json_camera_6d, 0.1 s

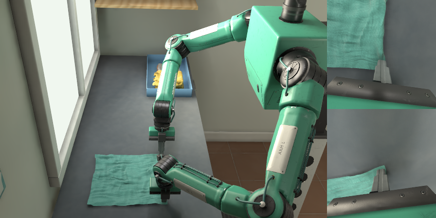R -11 198 1484, -3 94 33, 100 2 4, 0. L 2 340 1271, -4 68 73, 100 1 4, 0. Base. Camera 1782, 3 -83 -55
{"right": {"position": [-0.011, 0.198, 1.484], "rotation": [-0.035, -0.336, 0.941, 0.999, 0.021, 0.044], "gripper": 0.000}, "left": {"position": [0.002, 0.340, 1.271], "rotation": [-0.020, -0.736, 0.677, 0.999, 0.011, 0.041], "gripper": 0.000}, "base": [0.000, 0.000, 0.000]}

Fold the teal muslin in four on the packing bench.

{"right": {"position": [0.020, 0.198, 1.492], "rotation": [-0.032, -0.340, 0.940, 0.999, 0.013, 0.039], "gripper": 0.000}, "left": {"position": [0.031, 0.340, 1.274], "rotation": [-0.020, -0.735, 0.677, 0.999, 0.008, 0.038], "gripper": 0.000}, "base": [0.000, 0.000, 0.000]}
